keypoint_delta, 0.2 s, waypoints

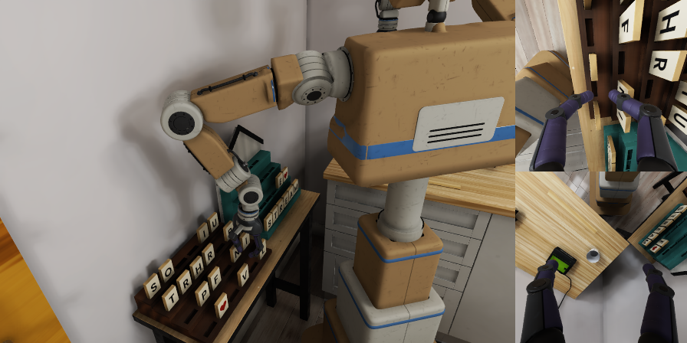R 411 342 1194, 0 100 0, -98 0 -18, 126, tips 0 -74 146, 0 74 147. L -82 740 771, -12 99 6, -87 -14 47, 22, tips 0 20 146, 0 -19 146. Base. Camera 1646, -3 51 86, 100 6 0

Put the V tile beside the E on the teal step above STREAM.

L491507471499501501500501501t500500500i500500500 B500500500
